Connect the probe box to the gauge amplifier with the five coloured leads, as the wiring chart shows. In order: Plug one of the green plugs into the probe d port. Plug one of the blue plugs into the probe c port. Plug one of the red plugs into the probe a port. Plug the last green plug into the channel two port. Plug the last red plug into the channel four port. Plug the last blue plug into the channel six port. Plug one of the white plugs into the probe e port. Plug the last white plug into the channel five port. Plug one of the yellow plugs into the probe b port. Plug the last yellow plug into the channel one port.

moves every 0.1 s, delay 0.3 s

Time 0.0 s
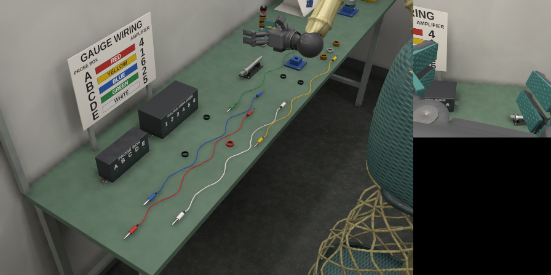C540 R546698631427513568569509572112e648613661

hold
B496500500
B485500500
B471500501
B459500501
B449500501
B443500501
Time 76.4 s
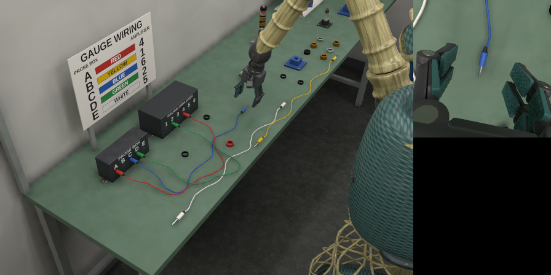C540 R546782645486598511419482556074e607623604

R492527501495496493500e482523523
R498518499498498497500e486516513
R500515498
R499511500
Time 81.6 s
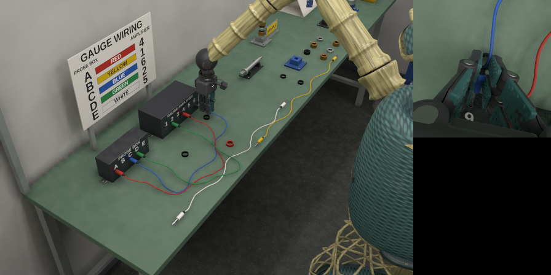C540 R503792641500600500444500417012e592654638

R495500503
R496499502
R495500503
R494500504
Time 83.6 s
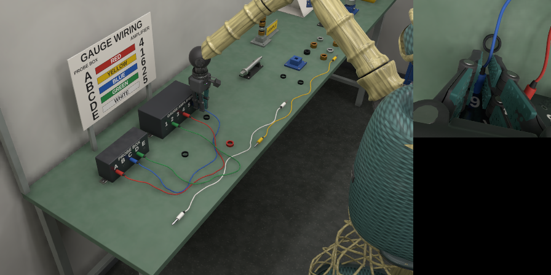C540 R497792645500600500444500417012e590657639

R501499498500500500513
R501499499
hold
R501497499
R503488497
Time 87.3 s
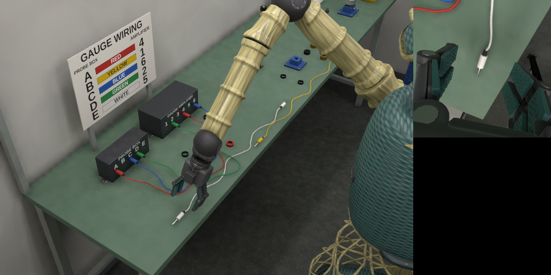C540 R486784509471595491580519443074e565647577

R497507500502500494460
R494513499504500488460
R491521499505500483460
R491523497506500481476
R494522497505500485500
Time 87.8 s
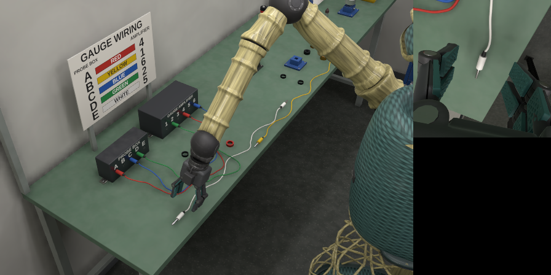C540 R485786509479598494581514443053e560653580

R497520498503500493500
R499517499501500498500
R500512500
R500507500
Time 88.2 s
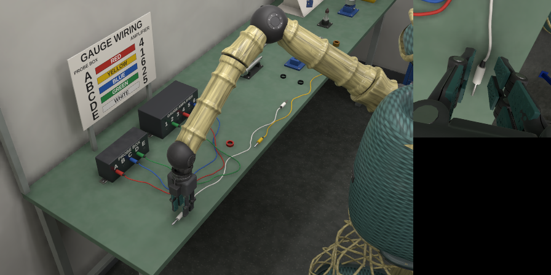C540 R482796509500600500583500444030e550668579

hold
hold
hold
R500500500500500500470
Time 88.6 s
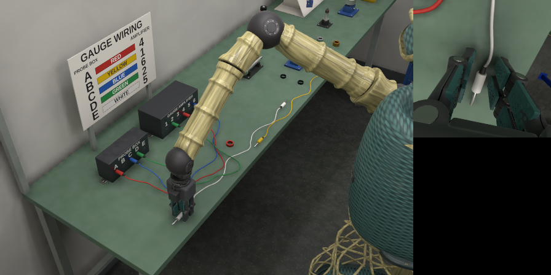C540 R482800509500600500583500444030e549670578

hold
hold
hold
R500498500
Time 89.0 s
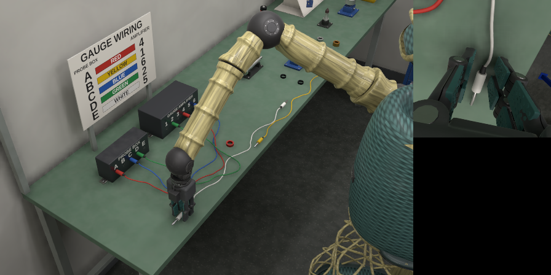C540 R482800509500600500583500444013e549670578

R500488500e503496505
R499476498e506491506
R495467493e507488501
R488465485499502502500e506489496
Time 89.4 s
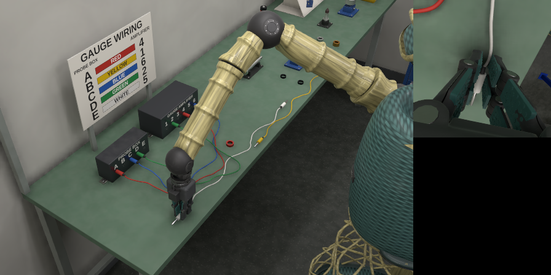C540 R482798509500600500583500444012e549669579

R480473478495508507500e506489492
R475483471490513512500
R469489465488515516500
R463490458488516517500
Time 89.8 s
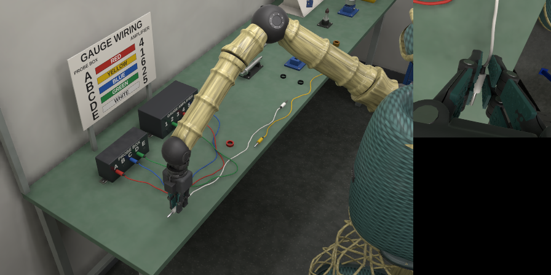C540 R477784503495600497579502439012e552664577

R461491456488516517500
R463492460488516517500e506491454
R469492477488517515500
R476493496489518512500
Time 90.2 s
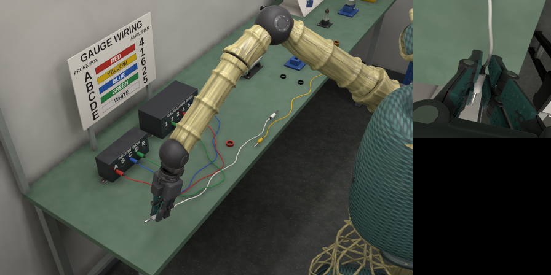C540 R462780486471594485562506422012e553661563

R488496522493520504500
R498499543495521497500
R505500556496521494500
R507501562496520493500e507488525
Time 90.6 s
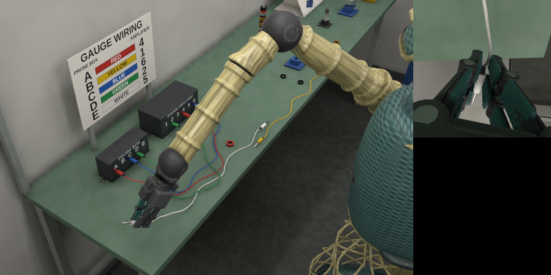C540 R452777484453586483538502407012e558655549

R509501562497520493500e506490530
R509502562497520492500e506492531
R508502562497519492500e506493530
R508501562497519493500e506495531
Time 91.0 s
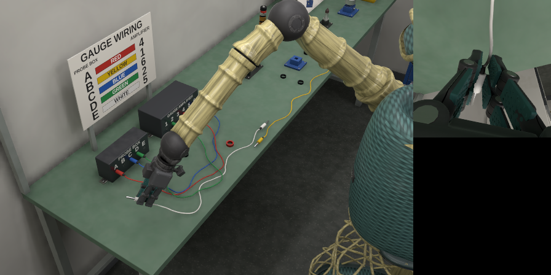C540 R455777509457590491508494401012e561649559

R509501562497519493500
R509502561497519492500
R509502561497519492500
R508503559497519493500
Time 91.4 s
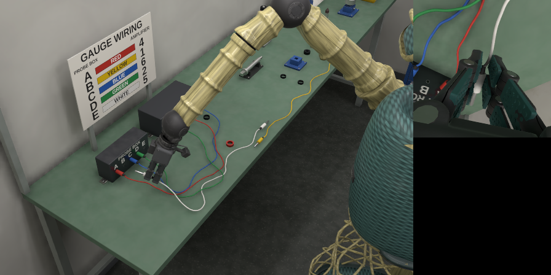C540 R459778536464593497479489403012e565647572

R505505551497517492500e500506529
R501509540498514490500e493514526
R495518530499509488500e483526521
R490525522500503486500
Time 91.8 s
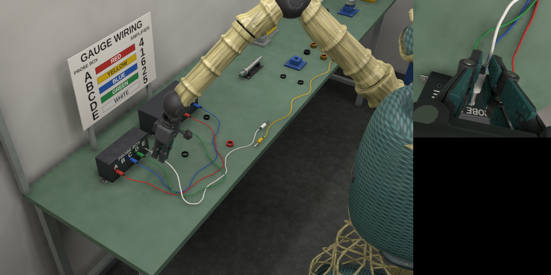C540 R462779561475597500452487413012e566647586

R489525514500500486500
R491520509500500489500
R495511504500500494500
R499503500
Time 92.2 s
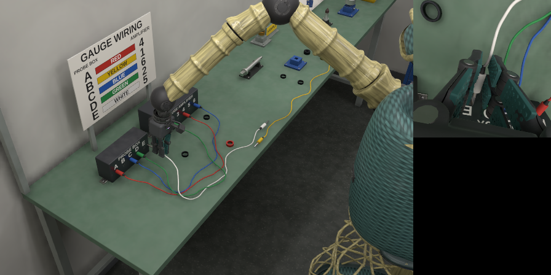C540 R459789572495600500444497417012e558661593

hold
hold
hold
R498500500
